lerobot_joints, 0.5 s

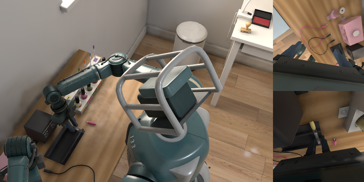R joints 72 23 -85 76 91 -97 54, 453 -107 25, -35 1 -94, -3 -100 0, 18. L joints 111 56 -93 116 -73 98 -74, 389 227 244, -1 -1 -100, 71 -70 0, 110. Torso joints 365. Base. Camera -20 518 1234, 19 -60 -78, -94 -35 5
{"right_j1.pos": 72.5, "right_j2.pos": 23.3, "right_j3.pos": -84.6, "right_j4.pos": 75.8, "right_j5.pos": 91.5, "right_j6.pos": -96.7, "right_j7.pos": 54.3, "right_grip.pos": 16, "left_j1.pos": 110.7, "left_j2.pos": 56.5, "left_j3.pos": -93.0, "left_j4.pos": 115.9, "left_j5.pos": -72.9, "left_j6.pos": 97.7, "left_j7.pos": -74.1, "left_grip.pos": 100, "t1.pos": 365.4, "forward.pos": 0.0, "left.pos": 0.0, "turn_left.pos": 0.0}

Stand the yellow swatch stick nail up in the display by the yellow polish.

{"right_j1.pos": 72.0, "right_j2.pos": 23.2, "right_j3.pos": -84.7, "right_j4.pos": 75.4, "right_j5.pos": 91.1, "right_j6.pos": -96.3, "right_j7.pos": 53.9, "right_grip.pos": 7, "left_j1.pos": 110.7, "left_j2.pos": 56.5, "left_j3.pos": -93.0, "left_j4.pos": 115.9, "left_j5.pos": -72.9, "left_j6.pos": 97.7, "left_j7.pos": -74.1, "left_grip.pos": 100, "t1.pos": 365.3, "forward.pos": -0.1, "left.pos": 0.0, "turn_left.pos": 0.0}
